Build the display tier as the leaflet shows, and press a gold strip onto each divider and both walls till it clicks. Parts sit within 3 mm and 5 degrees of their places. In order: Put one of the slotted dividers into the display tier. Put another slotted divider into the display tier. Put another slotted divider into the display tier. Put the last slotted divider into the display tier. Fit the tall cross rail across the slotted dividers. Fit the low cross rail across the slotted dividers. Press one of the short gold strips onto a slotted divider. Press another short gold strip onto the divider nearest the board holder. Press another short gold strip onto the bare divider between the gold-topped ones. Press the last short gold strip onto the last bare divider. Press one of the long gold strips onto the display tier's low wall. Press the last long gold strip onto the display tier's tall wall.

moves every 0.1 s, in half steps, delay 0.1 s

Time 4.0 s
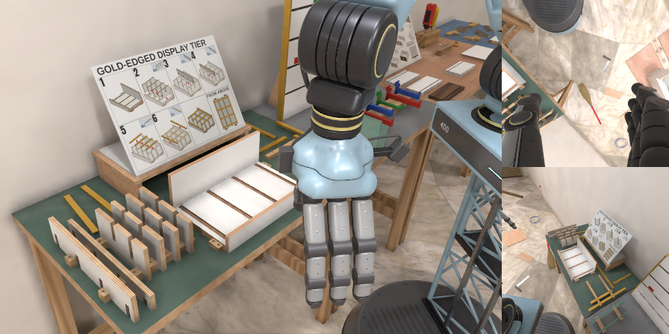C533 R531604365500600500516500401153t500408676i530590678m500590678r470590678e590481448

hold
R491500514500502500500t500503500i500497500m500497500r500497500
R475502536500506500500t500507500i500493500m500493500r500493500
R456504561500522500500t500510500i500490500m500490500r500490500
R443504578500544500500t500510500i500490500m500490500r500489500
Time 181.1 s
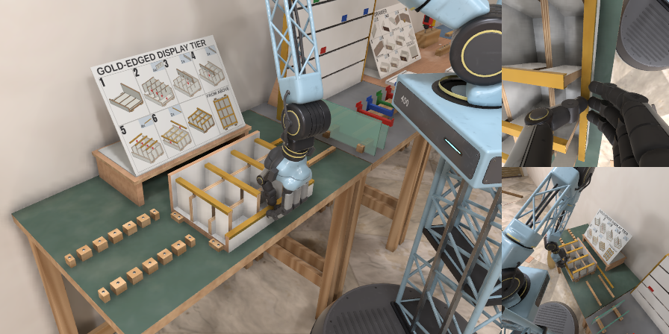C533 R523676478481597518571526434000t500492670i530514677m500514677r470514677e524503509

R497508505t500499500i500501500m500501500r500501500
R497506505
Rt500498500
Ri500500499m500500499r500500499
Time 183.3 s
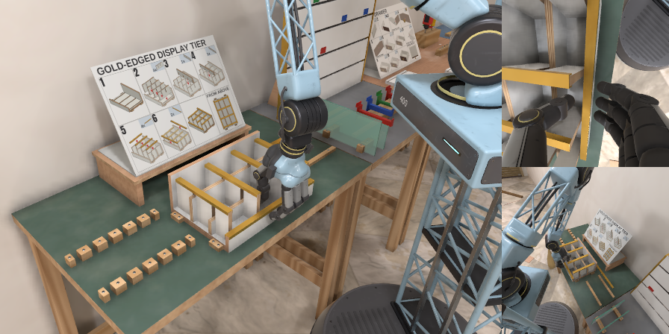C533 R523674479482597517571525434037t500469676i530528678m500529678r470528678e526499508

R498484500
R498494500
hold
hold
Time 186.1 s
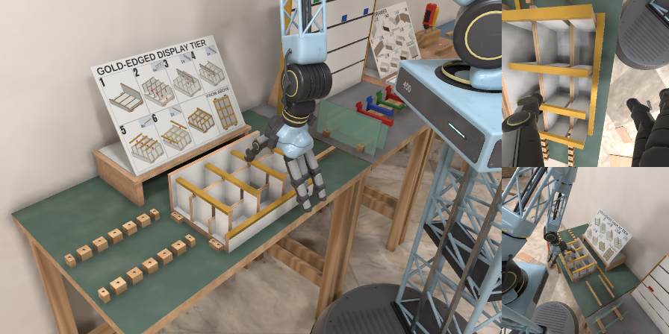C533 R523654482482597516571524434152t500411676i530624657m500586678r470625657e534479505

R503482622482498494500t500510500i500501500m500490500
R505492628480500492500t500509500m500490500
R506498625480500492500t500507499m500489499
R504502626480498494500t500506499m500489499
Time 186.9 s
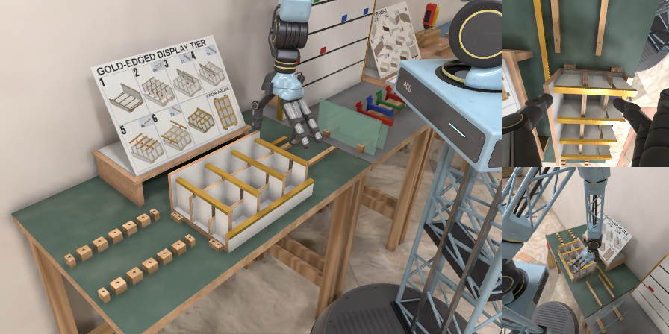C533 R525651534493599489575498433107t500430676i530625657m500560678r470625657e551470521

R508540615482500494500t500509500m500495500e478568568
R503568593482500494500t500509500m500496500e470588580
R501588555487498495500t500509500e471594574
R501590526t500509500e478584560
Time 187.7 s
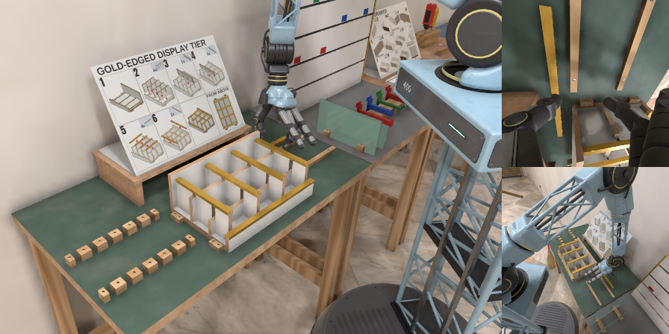C533 R526675557499596472575482436077t500444676i530623659m500544678r470622659e542498543

R500500500i500505496r500505496
Ri500505496r500505496
hold
hold
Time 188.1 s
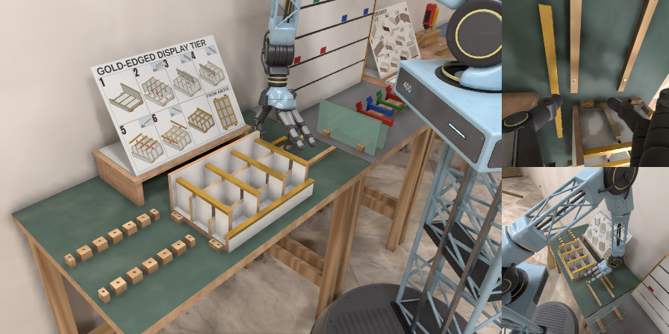C533 R526675557499596473575483436080t500447676i530625657m500550678r470625657e542499544

R496512501
R495526503502500502500
R497530503
R500522500
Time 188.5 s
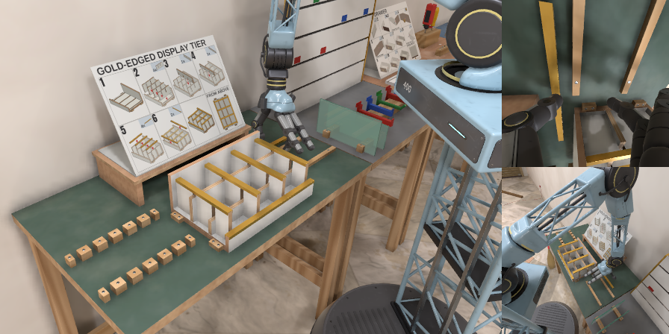C533 R525679557498596474575484435080t500447676i530623658m500550678r470623658e541501545

R500514498
R500512498
hold
R502504502
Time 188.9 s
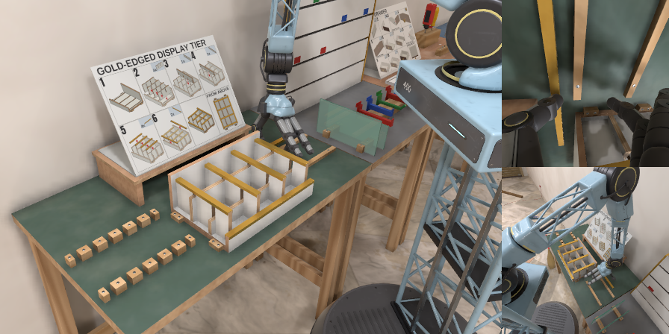C533 R525681558498597474575484435079t500448676i530623658m500550678r470623658e541504547

R508504510
R517504523
R525504533t500499500
R528504537
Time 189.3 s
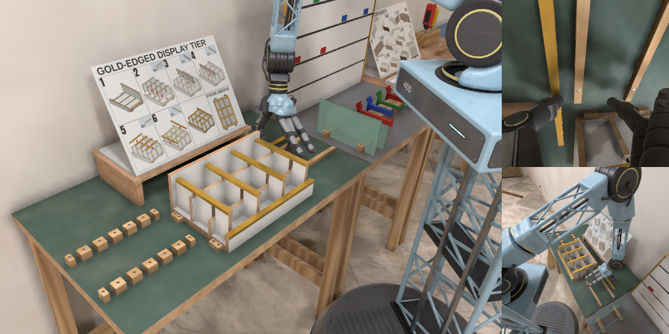C533 R527681561498597475575485436079t500448676i530623658m500550678r470623658e542504548

R528504537
R528504535
R524504536t500498500e514510519
R520504535
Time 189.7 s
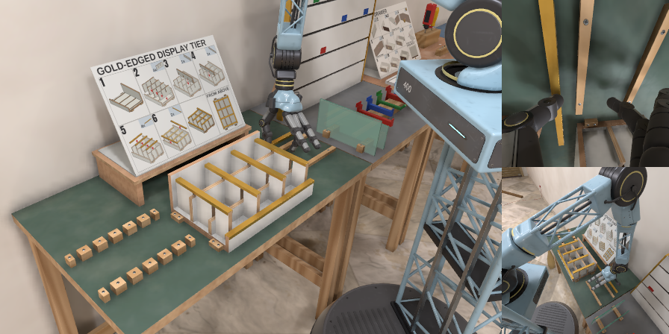C533 R533682568497597475575485436078t500448676i530623658m500550678r470623658e546505552

R513504530
R507502521t500497500
R502500512t500497501
R503494503t500496501
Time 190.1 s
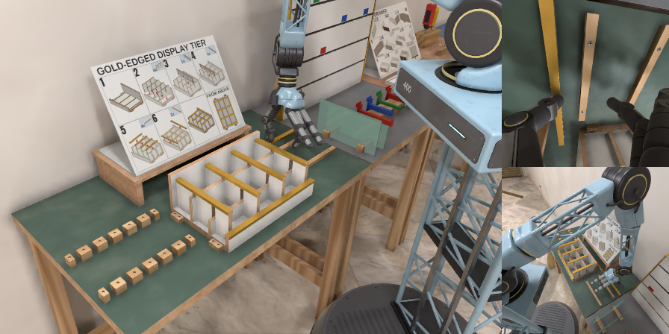C533 R535681573498597474575485436078t500448675i530623658m500550678r470623658e548506555

R502482500
R500474500t500499500
R500480500t500501500
hold
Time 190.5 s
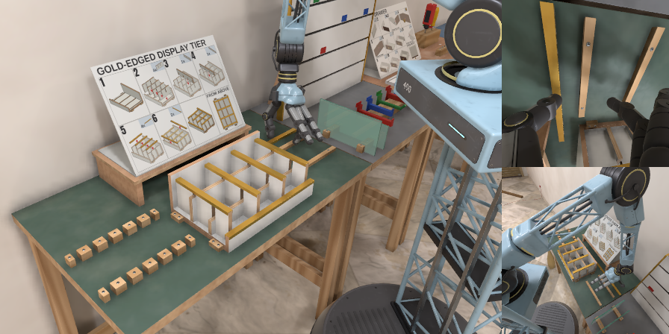C533 R535678573498597474575484435081t500445676i530623658m500550678r470623658e548503553

R500500500
Rt500501500
R500496500m500498500
R500478500t500505499m500495497
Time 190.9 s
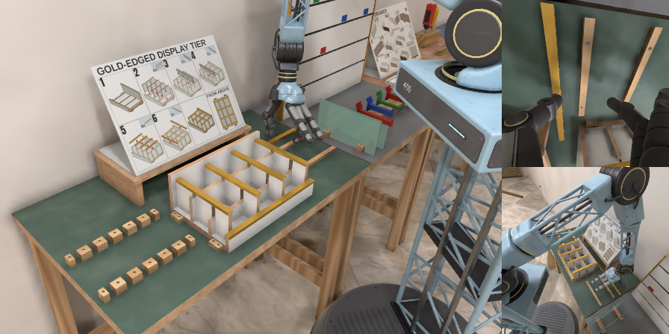C533 R535677573498597474575484435080t500446676i530623658m500550678r470623658e548503553

R492460502502500498500t500508495m500491492
R466462503507500492500t500511490m500489487e474472456
R440474505514500487500t500511486m500490486e445488434
R430498509517500484500t500511486m500490490e422514422
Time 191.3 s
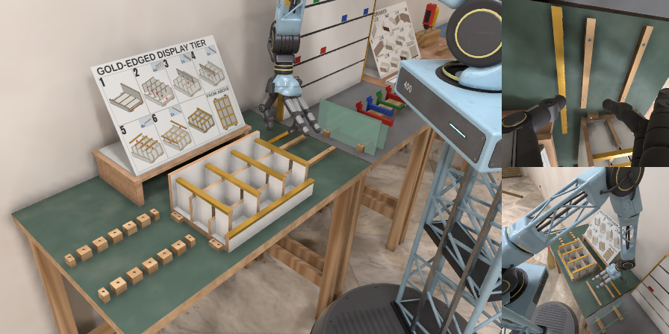C533 R530671574501597477574484435060t500456670i530623658m500538668r470623658e546498548

R438538505519500484500t500510490m500490495e409552427
R454566504517500486500m500490498e414572443
R476564503t500504498m500494499e439566464
R494542501t500503500m500495500e465544481
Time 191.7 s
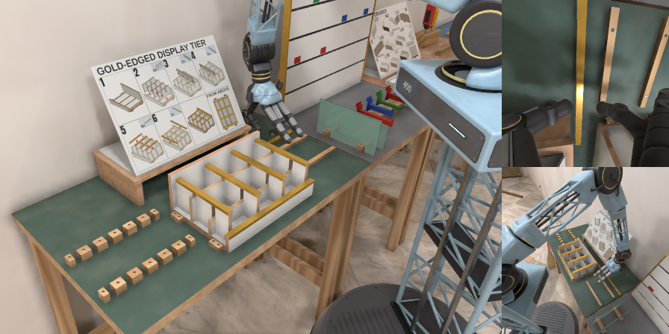C533 R519679575511599488572484433036t500468657i530623658m500527660r470623658e529506534

R504518499t500505501m500497500
Rt500506501
Rt500506499i500500499m500494497r500500499
R500500500t500499500i500501499m500499500r500501499
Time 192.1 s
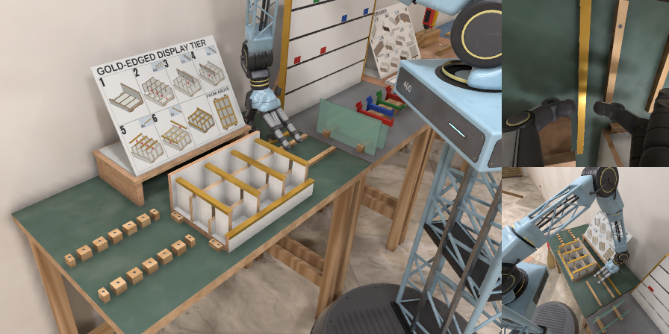C533 R519683575511599489572484432028t500472658i530623658m500523660r470623658e525512531

Rt500501500i500502498m500501500r500502498
Rt500504498i500502498m500493497r500502498
Rt500502501i500505496m500502501r500505496
Rm500502501
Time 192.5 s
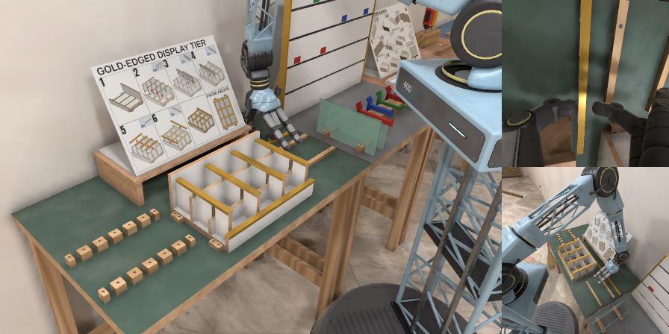C533 R519683575511599489572484433021t500475657i530621660m500519658r470621660e525512531

R500508498i500504496r500504496
R495526497502498500500i500501499r500501499e483524489
R495538495e474540485
R495536495
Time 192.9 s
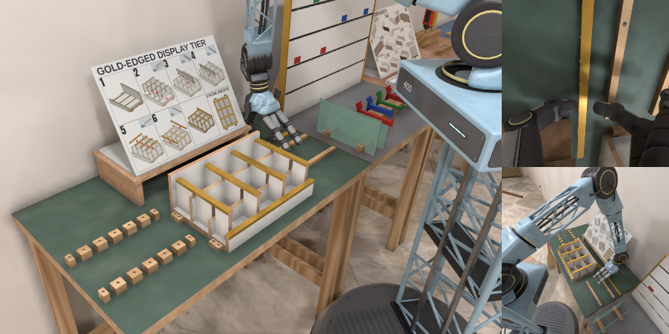C533 R518686575511599490573485433025t500475658i530625657m500523660r470625657e524514531

R500524498
hold
hold
Rt500501500m500499500
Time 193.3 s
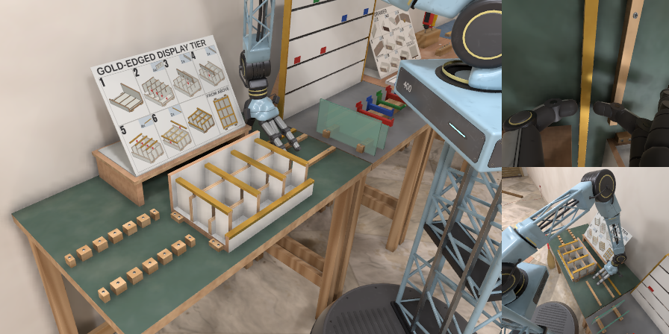C533 R518690574511599490573485433024t500475658i530625657m500523660r470625657e521519530

Rt500504500m500496500
R502502500500500500500t500505500m500495500
Rm500495500
Rt500503501m500495500
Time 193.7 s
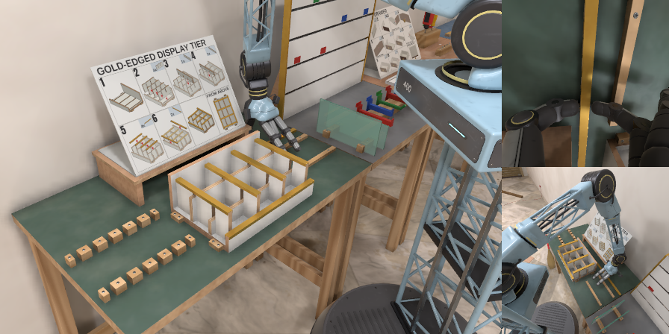C533 R518690575511599491573485433017t500479657i530625657m500519660r470625657e521519530

Rt500502501m500495500
Rt500503500m500495500
Rt500503500m500500501
R500498500t500500499i500499501m500497498r500499501
R500482500t500501498i500495504m500495497r500495504
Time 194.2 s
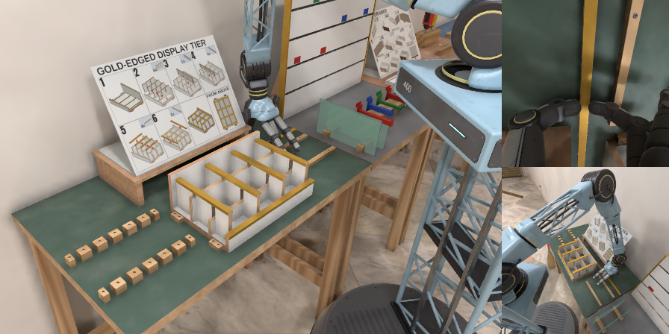C533 R518690575511599490573485433011t500481658i530625657m500515661r470625657e521519530

R500460500i500493506r500493506
R500428500t500503499i500493506m500495498r500493506
R500404498t500504499i500492506m500495498r500492506
R498386500i500492506m500494498r500492506e522416459
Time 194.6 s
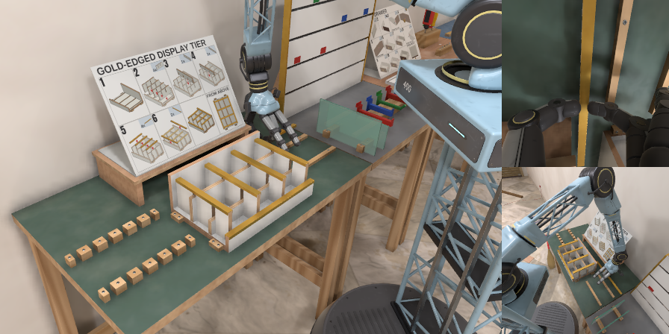C533 R518682575511599490573485433009t500481657i530619662m500513659r470619662e522513527

R500380500497500497500t500505498i500493505m500493497r500493505e526416458
R500378500t500506497i500492505m500492496r500492505
R495380497495500495500t500507497i500493504m500491496r500493504
R485388479494500493500i500493504m500490495r500493504
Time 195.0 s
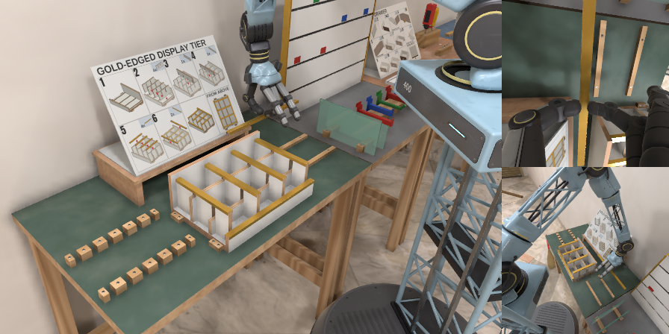C533 R518657574512599490573484433009t500481658i530610668m500513660r470610668e528494518

R472400457494500493500t500507496i500492504r500492504
R456430429494500493500i500492504r500492504e504460434
R446460409494500493500i500493504r500493504e494478434
R440486400494500493500i500494503r500494503e484494434
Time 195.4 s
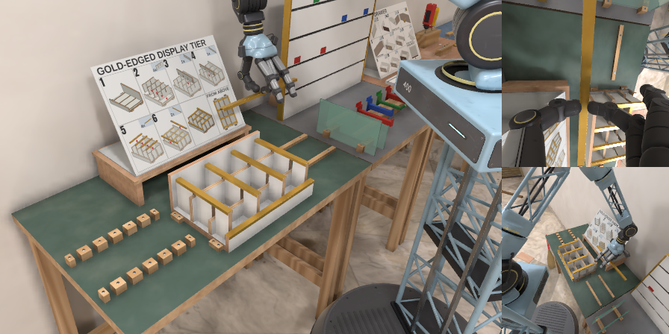C533 R513637566515598486572480434009t500481658i530601673m500513660r470601673e531482505

R439498396494500493500e480502437
R439500396494500493500e481506441
R440500398495500495500
R440506398495500495500
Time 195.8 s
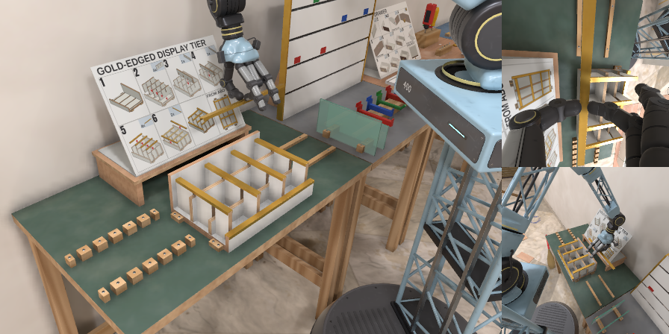C533 R500635544520597483571474434009t500481658i530595676m500513660r470595676e528482491

R440514400495500495500
R446538409495500497500
R455564424495500497500
R471582451496500499500
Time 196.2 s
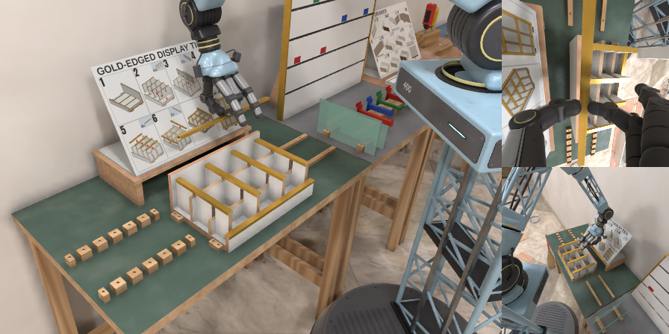C533 R488638523523595480570469435009t500481658i530595676m500513660r470595676e523486479

R485582477e466554513
R496564493e477540519
R500542500
R500520500
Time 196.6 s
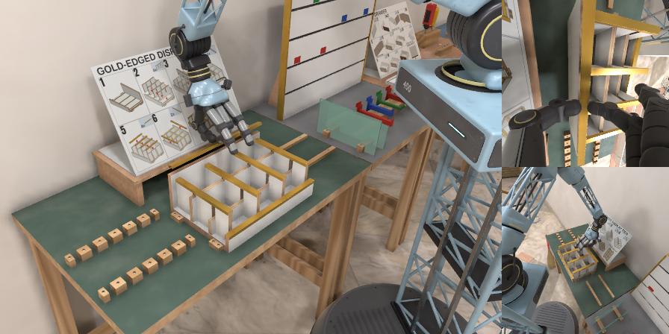C533 R484654515525594478569467436009t500481658i530595676m500513660r470595676e515498479

hold
hold
hold
R500500500
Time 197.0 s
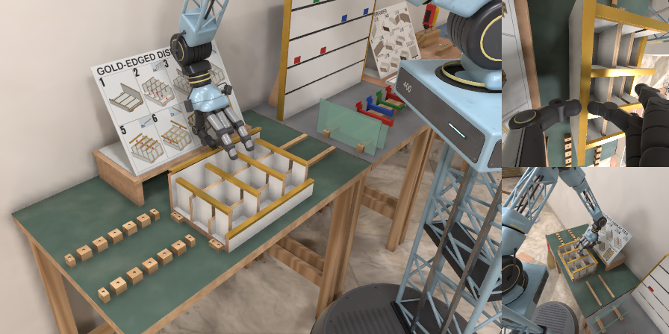C533 R484657515524595478570468436009t500481658i530595676m500513660r470595676e515499480

hold
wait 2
R499500496510500510500
R497500495518500519500
R499500494514500516500
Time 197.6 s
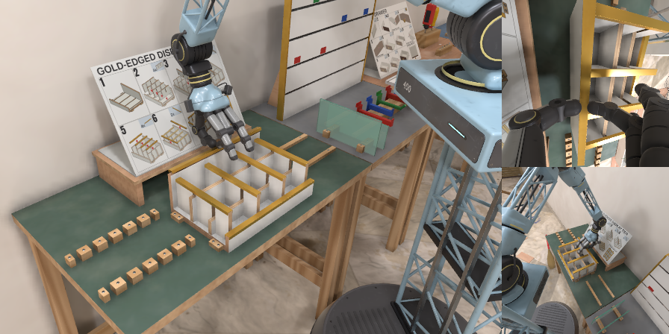C533 R483657516521596481570471435009t500481658i530595676m500513660r470595676e515498479

R502504500506500507500
R502508502
R502504498
R503500495
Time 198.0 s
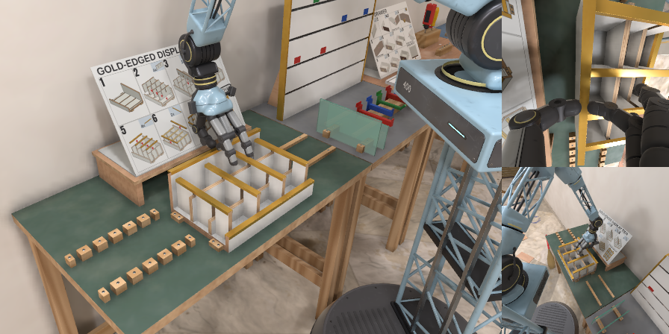C533 R483658515514598486572480433009t500481659i530595676m500513660r470595676e517495476

R503502495
R503504497505500505500
R503504497510500510500
R503504495514500516500
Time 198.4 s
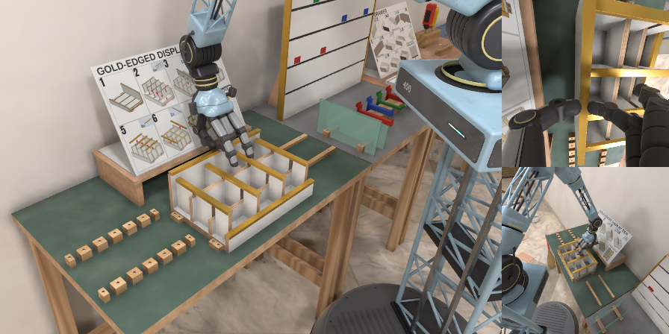C533 R484659515513598488572482433009t500481658i530595676m500513660r470595676e517494476

R502504498515500515500
R502504500510500510500
hold
hold
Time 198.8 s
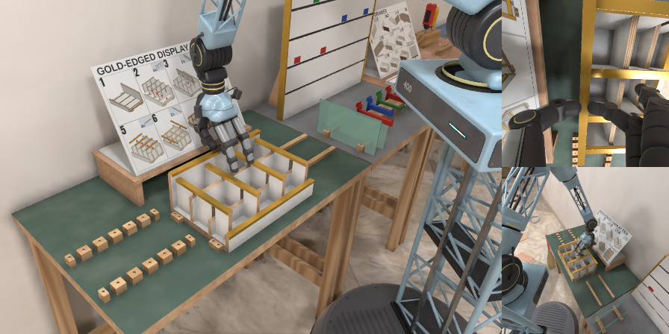C533 R484659514503600497573495432009t500481658i530595676m500513660r470595676e520490473

R500512500t500509495i500501500m500489494r500501500
R500520500t500512493i500502499m500483491r500502499
R500528500t500512493i500501500m500481490r500501500
R502532500t500512495i500499500m500480490r500499500
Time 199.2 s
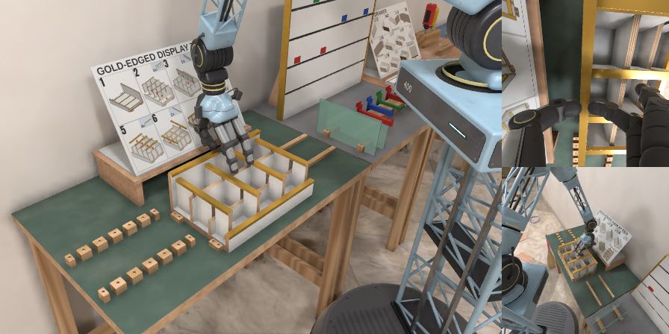C533 R484660514503600497573496432009t500482657i530596676m500514659r470596676e519491474

R502530500
hold
hold
hold
R502510500
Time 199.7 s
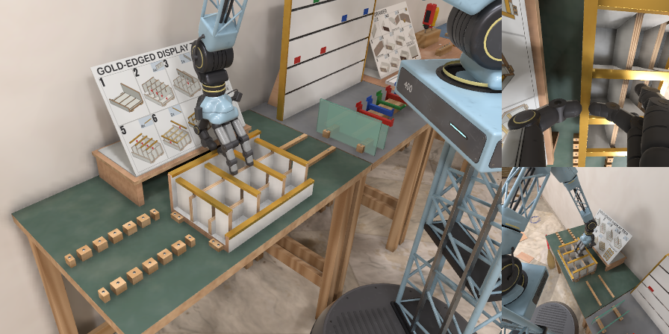C533 R484661514502600497573496432010t500482656i530595676m500515657r470595676e519491474

R502496500
R500494498
R500498498500500500500
R500508498
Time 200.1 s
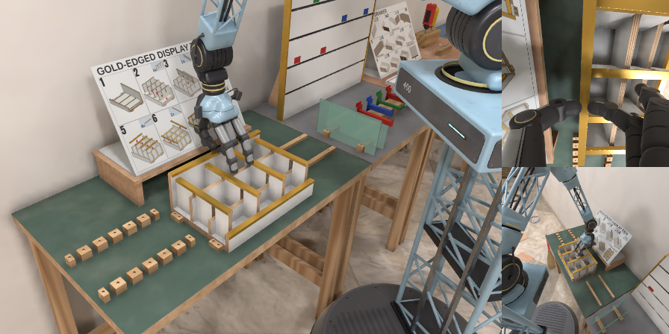C533 R484660514503600497573496432008t500482659i530595676m500513660r470595676e520491473

R500516500e494510511
R500524500e491516514
R500532500e486520513
hold
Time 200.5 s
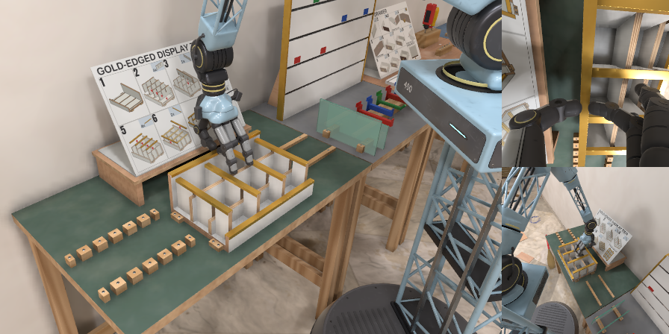C533 R483660514502600497573497432009t500482657i530595676m500515659r470595676e519491474

hold
R502528498
hold
R502526498t500509496m500484494
R502516500t500503499m500494499
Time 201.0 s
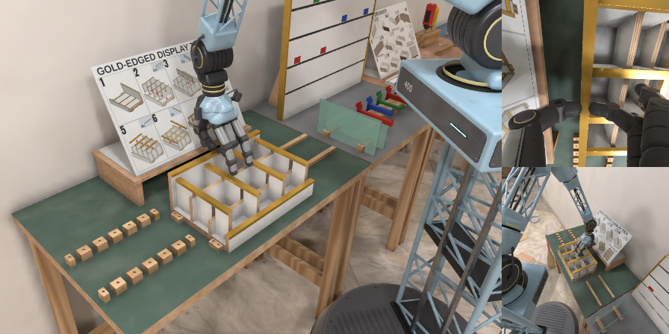C533 R483661514502600497573497432010t500482656i530595676m500515658r470595676e519491474

R504506499t500500501m500499500
R504504501t500499500m500501500
R502502502
R502500500t500498500m500502500
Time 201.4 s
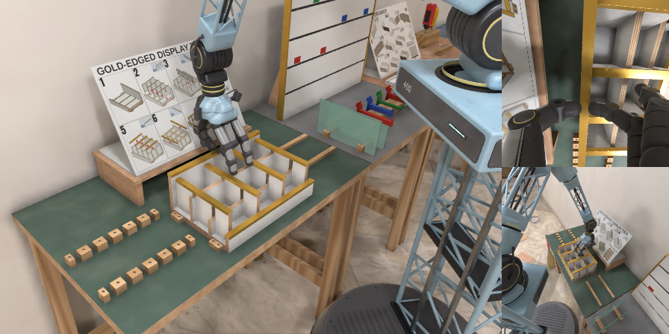C533 R483661514503600497573496432010t500481656i530595676m500515658r470595676e519491474

R502498500t500496500m500504500
Rt500492500i500510495m500508501r500510495
R500498500t500492501i500519489m500508502r500519489
R500498500i500520488m500506502r500520488
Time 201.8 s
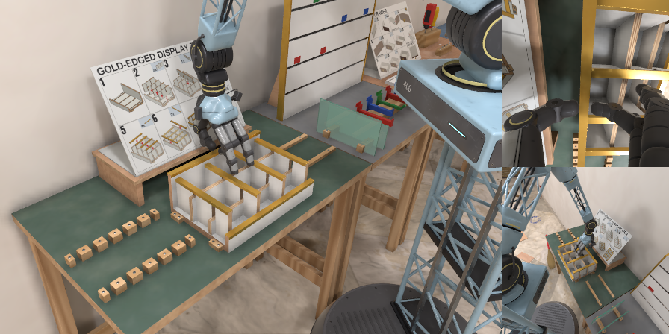C533 R484660514503600497573496432021t500477656i530599674m500520658r470599674e519491474

Ri500519487r500519487
Rt500499501i500513491m500502501r500513491
Ri500509493r500509493
R500498500
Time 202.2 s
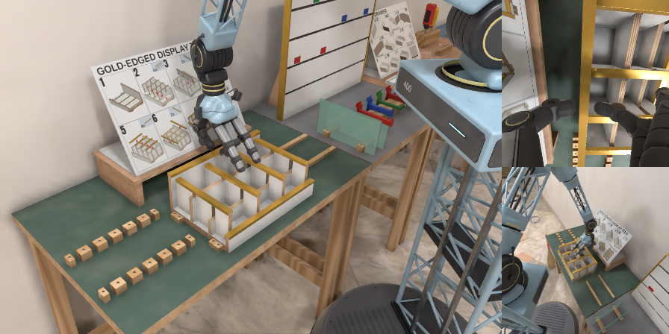C533 R484660514503600497573496432029t500472657i530622659m500525660r470622659e519490474

R500484500t500496500m500504500
R500466500t500493500i500501499m500508500r500501499
R503442497t500490503m500510503
R507424494t500488508m500512508
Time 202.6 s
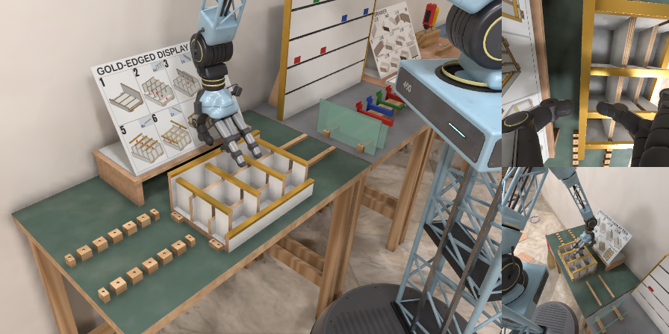C533 R484655514503600497573496432038t500469658i530624657m500530660r470624657e521488473

R512408487t500490509m500509509e551436469
R517404484e558432467
R519414482e557440470
R517430482
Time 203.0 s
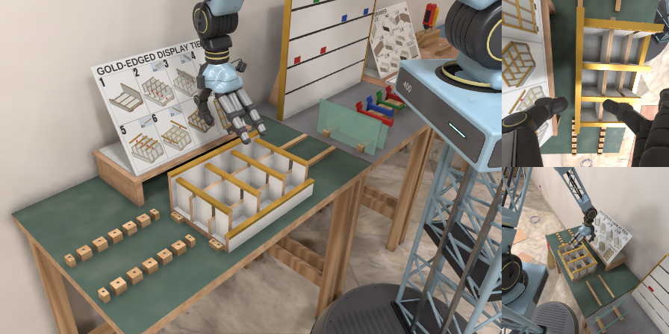C533 R487636511502600497573496432060t500457666i530624657m500541669r470624657e531475467

R512450489
R509466494
R503484495
hold
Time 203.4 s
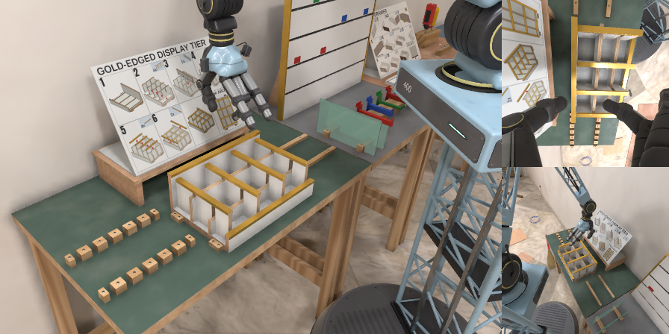C533 R489626509502600497573496432061t500457668i530624657m500541670r470624657e540467462

hold
hold
hold
hold
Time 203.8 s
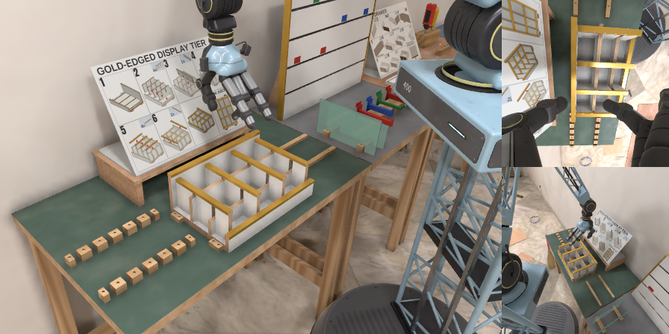C533 R489626509503600497573496432060t500457667i530624657m500541670r470624657e540467462

hold
hold
hold
hold
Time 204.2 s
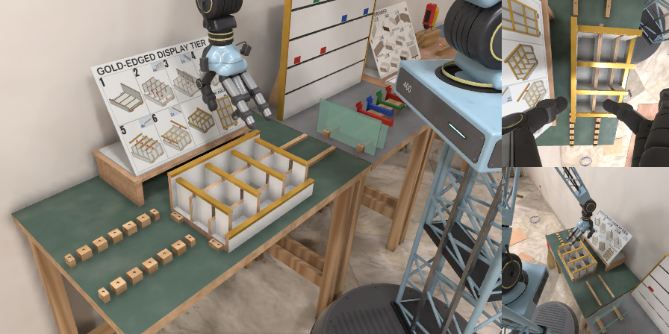C533 R489626509503600497573496432060t500457667i530624657m500541670r470624657e540467462

hold
hold
hold
hold
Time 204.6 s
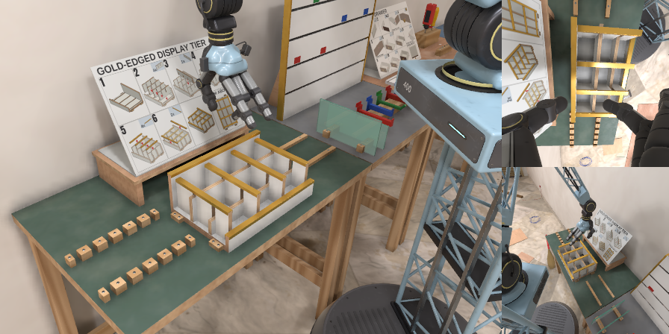C533 R489626509503600497573496432060t500457667i530624657m500541670r470624657e540467462

done
